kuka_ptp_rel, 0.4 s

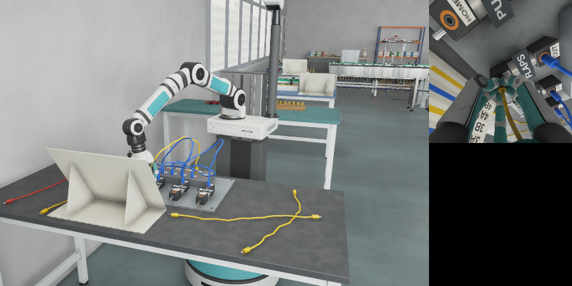R joints 14 57 67 11 63 -123, 700 -114 887, -7 19 -98, -22 95 20, 9, tips 0 -11 145, 12 -4 147, 9 11 146, -8 10 146, -10 -3 145. Torso joints 703. Base. Camera 1864 764 1499, -86 -42 -29, -44 90 1

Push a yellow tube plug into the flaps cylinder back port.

PTP_REL {A1 0.14, A2 0.07, A3 0.31, A4 0.03, A5 -0.37, A6 -0.22}
GRIP(0.0)
SET_thumb({thumb_x 0.0, thumb_y -23.7, thumb_z 13.5})
SET_index({index_x 28.9, index_y -9.2, index_z 22.0})
SET_middle({middle_x 16.2, middle_y 21.9, middle_z 20.0})
SET_ring({ring_x -17.7, ring_y 22.9, ring_z 21.8})
SET_little({little_x -27.6, little_y -8.0, little_z 21.5})
